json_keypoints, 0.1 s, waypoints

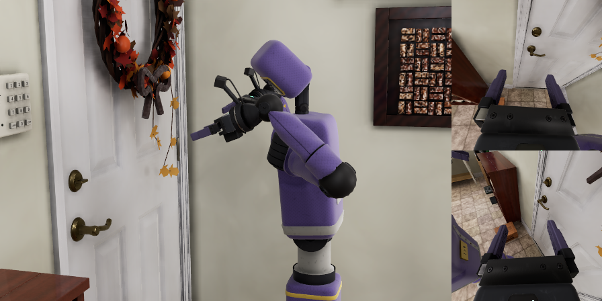R 271 -133 1215, 45 85 -27, 89 -44 12, 68. L 212 320 1219, 93 -9 -35, -7 -100 7, 68. Camera -318 1790 1446, 30 -94 -17, -95 -30 -2
{"right": {"points": [216.4, -234.7, 1247.7, 231.5, -113.7, 1209.5, 310.0, -152.0, 1220.3]}, "left": {"points": [100.3, 330.5, 1261.9, 209.2, 276.5, 1222.4, 214.9, 364.1, 1216.4]}}

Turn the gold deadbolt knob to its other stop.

{"right": {"points": [216.2, -234.5, 1238.9, 231.3, -113.5, 1200.8, 309.8, -151.8, 1211.7]}, "left": {"points": [100.4, 330.7, 1253.5, 209.4, 276.6, 1214.5, 215.2, 364.2, 1208.4]}}
